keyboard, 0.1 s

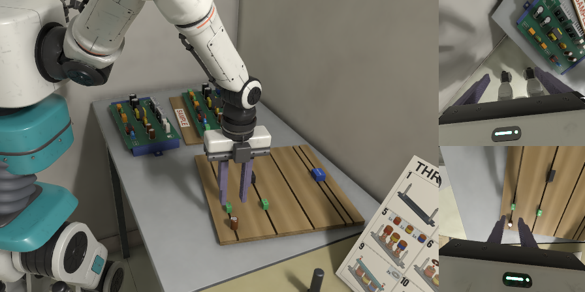R 48 561 669, -1 100 0, 97 1 24, 35. L -434 467 1078, 0 100 0, 97 1 -23, 128. Base. Camera 643, 2 54 84, 100 -3 0

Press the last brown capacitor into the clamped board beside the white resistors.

R> d2 f1 s6 l1
